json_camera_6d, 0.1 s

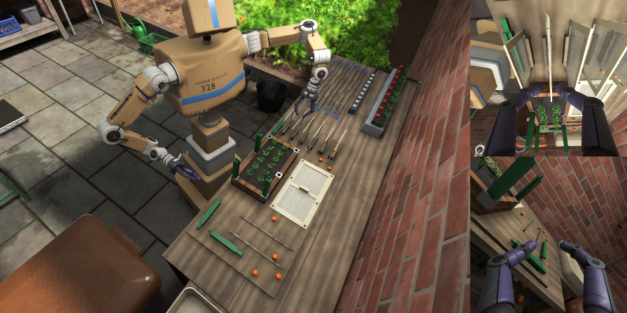R -182 100 1087, 82 48 -32, -32 -9 -94, 38, tips 0 -28 146, 0 27 147. L 366 -235 1328, -24 79 57, 81 48 -33, 21, tips 0 19 146, 0 -18 146. Base. Camera 1073, 4 -61 -79
{"right": {"position": [-0.182, 0.100, 1.087], "rotation": [0.477, -0.875, -0.085, -0.323, -0.085, -0.943], "gripper": 0.038, "thumb": [0.000, -0.028, 0.146], "index": [0.000, 0.027, 0.147]}, "left": {"position": [0.366, -0.235, 1.328], "rotation": [0.530, -0.384, 0.756, 0.814, 0.480, -0.327], "gripper": 0.021, "thumb": [0.000, 0.019, 0.146], "index": [0.000, -0.018, 0.146]}, "base": [0.000, 0.000, 0.000]}

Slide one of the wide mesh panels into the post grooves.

{"right": {"position": [-0.182, 0.100, 1.087], "rotation": [0.477, -0.875, -0.085, -0.323, -0.085, -0.943], "gripper": 0.038, "thumb": [0.000, -0.028, 0.146], "index": [0.000, 0.027, 0.147]}, "left": {"position": [0.367, -0.226, 1.339], "rotation": [0.526, -0.384, 0.759, 0.813, 0.487, -0.317], "gripper": 0.022, "thumb": [0.000, 0.019, 0.146], "index": [0.000, -0.019, 0.147]}, "base": [0.000, 0.000, 0.000]}
